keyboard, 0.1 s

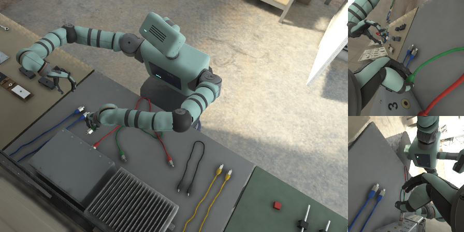R -411 986 730, 22 85 -48, 91 0 42, 34, tips 13 16 104, 20 63 106, 5 63 105. L -282 1061 582, -19 96 -22, 76 0 -66, 13, tips 12 -25 104, 21 -51 106, 5 -51 105. Base. Camera 1141, 7 85 53, 100 -9 0

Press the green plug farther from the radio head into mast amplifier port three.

R> x1 L> a2 f5 s5 q1 x13
